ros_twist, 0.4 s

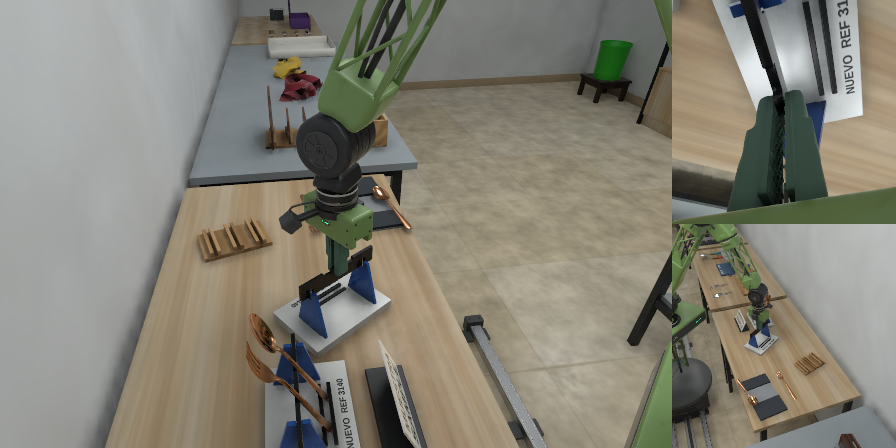R 638 151 102, 0 1 -100, 100 -10 0, 5. Base. Camera 247 581 582, 56 -62 -55, -74 -67 -1

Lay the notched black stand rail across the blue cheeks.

twist: {linear: {x: -0.001, y: -0.001, z: -0.022}, angular: {x: 0.00, y: 0.00, z: 0.00}}
gripper: {position: 0.000}
cmd_vel: {linear: {x: 0.000, y: 0.000}, angular: {z: 0.000}}
